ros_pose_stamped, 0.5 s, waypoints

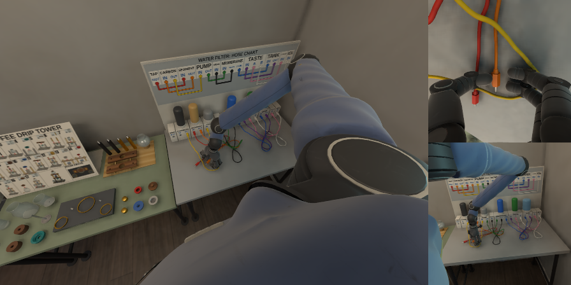R 574 -322 7, 16 8 -98, -93 -32 -18, 26, tips 0 -25 159, 15 23 160, -15 23 160. Base. Head -34 52. Camera 118 -51 904, 51 -35 -79, -57 -82 0
pose: {position: {x: 0.5741, y: -0.3222, z: 0.0069}, orientation: {x: -0.811, y: 0.579, z: -0.042, w: 0.078}}
gripper: {position: 0.0256}
thumb: {thumb_x: 0.0000, thumb_y: -0.0250, thumb_z: 0.1586}
index: {index_x: 0.0152, index_y: 0.0233, index_z: 0.1600}
middle: {middle_x: -0.0152, middle_y: 0.0231, middle_z: 0.1600}
base: {forward: 0.0000, left: 0.0000, turn_left: 0.000}
head: {pan: -0.601, tilt: 0.901}

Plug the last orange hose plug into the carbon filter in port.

pose: {position: {x: 0.5839, y: -0.3270, z: 0.0080}, orientation: {x: -0.882, y: 0.472, z: 0.011, w: 0.008}}
gripper: {position: 0.0264}
thumb: {thumb_x: 0.0000, thumb_y: -0.0254, thumb_z: 0.1587}
index: {index_x: 0.0152, index_y: 0.0243, index_z: 0.1597}
middle: {middle_x: -0.0152, middle_y: 0.0232, middle_z: 0.1601}
